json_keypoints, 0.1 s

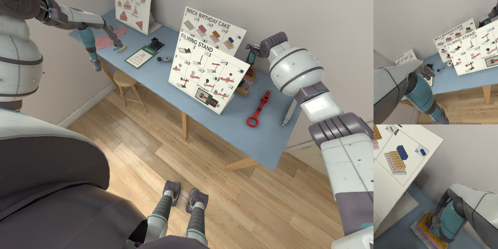R 944 -142 92, 4 8 -100, 100 -1 4, 2, tips 24 41 133, 28 71 136, 9 56 79. L 493 449 347, 0 0 -100, -100 0 0, 119, tips 21 14 152, 30 -130 154, 6 -130 154. Base. Camera 163 18 677, 39 13 -91, 31 -95 0
{"right": {"points": [938.9, -152.0, 211.3, 933.3, -142.0, 91.4, 954.9, -142.3, 92.3], "thumb": [24.4, 41.4, 133.3], "index": [27.7, 70.6, 135.7], "middle": [8.7, 56.1, 78.6]}, "left": {"points": [493.4, 448.9, 466.6, 423.8, 448.8, 346.6, 562.8, 448.9, 346.5], "thumb": [21.4, 13.5, 151.9], "index": [29.9, -129.6, 153.6], "middle": [5.8, -130.1, 154.5]}, "base": [0.0, 0.0, 0.000]}

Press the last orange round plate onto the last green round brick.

{"right": {"points": [938.7, -152.4, 203.2, 934.1, -142.4, 83.3, 954.1, -142.7, 84.2], "thumb": [25.3, 46.1, 131.0], "index": [28.4, 66.1, 133.3], "middle": [8.7, 55.7, 78.8]}, "left": {"points": [493.5, 449.0, 466.6, 423.8, 448.8, 346.7, 562.8, 448.9, 346.4]}, "base": [0.0, 0.1, 0.000]}
